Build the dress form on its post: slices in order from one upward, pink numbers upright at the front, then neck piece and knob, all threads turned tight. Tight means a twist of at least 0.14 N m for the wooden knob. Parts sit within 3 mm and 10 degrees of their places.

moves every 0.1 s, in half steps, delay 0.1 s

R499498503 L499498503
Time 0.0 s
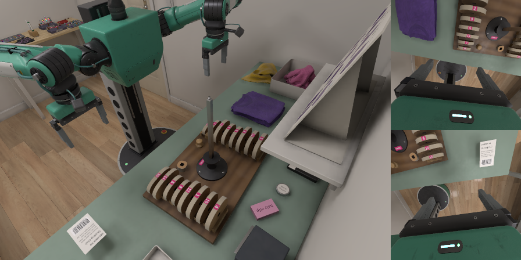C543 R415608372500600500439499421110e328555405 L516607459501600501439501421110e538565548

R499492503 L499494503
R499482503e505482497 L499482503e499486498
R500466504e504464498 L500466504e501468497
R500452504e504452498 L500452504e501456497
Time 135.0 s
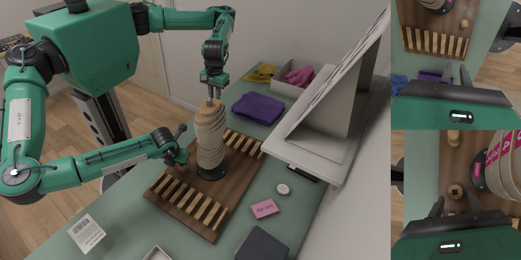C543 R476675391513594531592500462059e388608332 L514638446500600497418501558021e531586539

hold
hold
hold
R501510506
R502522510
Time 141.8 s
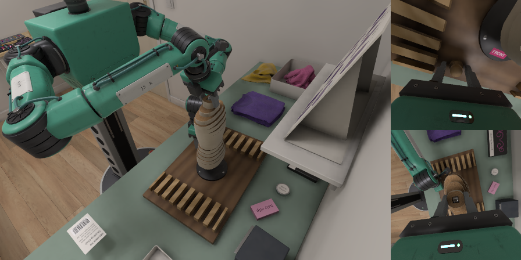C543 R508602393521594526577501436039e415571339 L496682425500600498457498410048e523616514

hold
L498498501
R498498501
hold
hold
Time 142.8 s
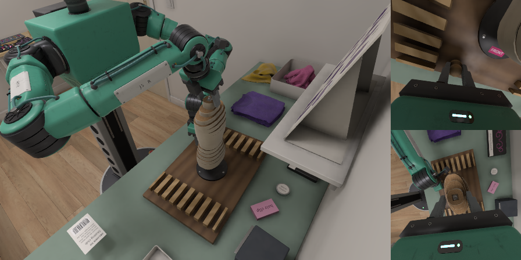C543 R507600392521594526577501436052e414570339 L496679426500600498457498410028e524614515

R455462441517496485500e427514461 L489394523500492500500e519452513
R449488433524496480500e408544454 L493388510501486502500e515452500
R448508425529496478500e399562458 L500386496503478501500e513452485
R449510427529494478504e401560466 L503388483503474501500e511454475
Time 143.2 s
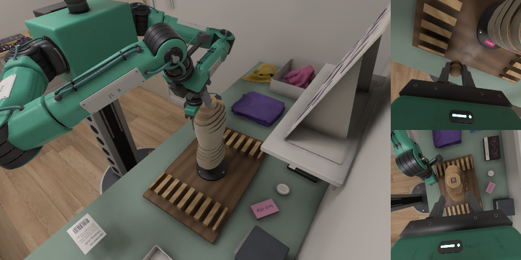C543 R497592379531586540579500438055e394576329 L494655430500600497464497407028e528602517

R450510430528494479500e408556476 L503386479500470500500e508450465
R453506436526496479500e416548484 L506386480500470500500
R463504453519498485500 L506386480500470500500e508430470
R475502470513498490500 L506386480500470500500e507414472
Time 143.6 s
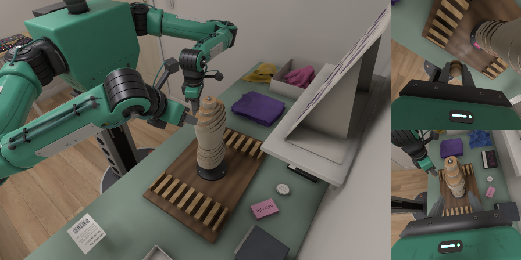C543 R487595364541571557581500441059e375586325 L495631426500600498485498401028e530590511

R491500489e488508499 L507386481500470500500e504400474
Re503508501 L509388481500470500500e499400478
L508388479500470500500e493396481
L508392474500468500500e487402477
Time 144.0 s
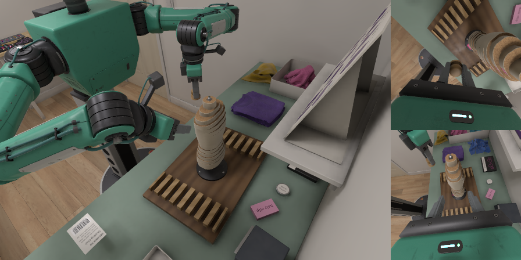C543 R485595361543567560581500442059e373587324 L496610422500600498505498400028e530574507

R499496503500500500500 L512406464498466501500e484426470
L517424455498462501500e480438461
R499500503 L521450446500462500500e476440458
L523468439500462500500e476456452
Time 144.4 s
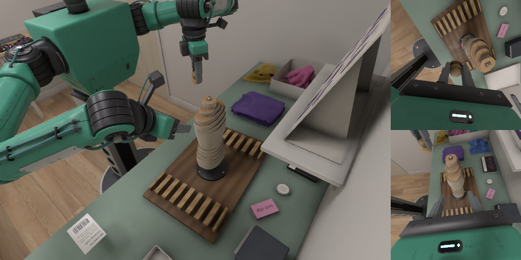C543 R485595361543567560581500442059e374587324 L499590414500600498530498405028e527556501

R499498503 L524480434500460500500e476480443
L525492435500462500500e476492443
L522504443497466499500
L517512455497472499500
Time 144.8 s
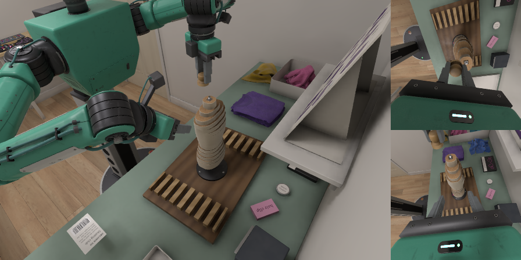C543 R485595361543568560581500442059e373587324 L504585400499600499556500417028e522549490

L511518475499484498500
L507518490499494498500
L500512500
hold
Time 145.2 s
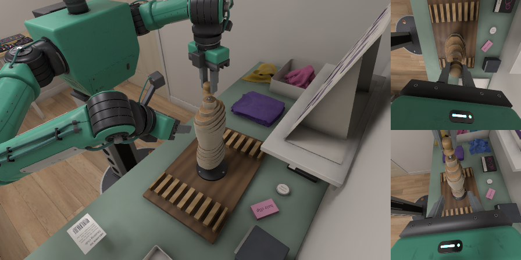C543 R485595361543567560581500442059e374587324 L507589393500600498566498425028e520550485

hold
hold
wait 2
L500498504
R501498506 L501498506500498500500
